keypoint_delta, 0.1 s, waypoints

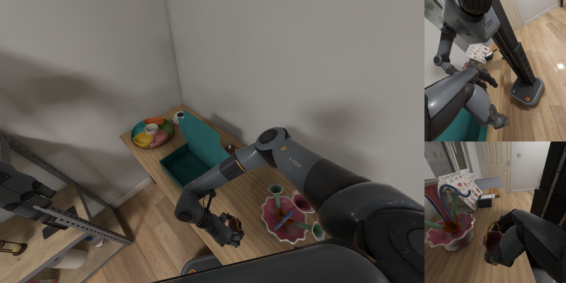R 88 646 137, 58 75 32, 47 1 -88, 45, tips 16 14 123, 26 76 125, 6 75 124, -14 42 57. L -427 382 120, 0 100 -1, -96 0 29, 47, tips 17 -3 124, 27 -89 125, 6 -44 75, -13 -40 66. Base. Head -10 48. Camera 798, 0 74 67, 100 0 0

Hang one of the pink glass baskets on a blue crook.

R528470444513501480495499504t501515498i499492499m500492498r500499500 L500500500504501499496501502t500500500i500500500m500500500r500500499 E498500
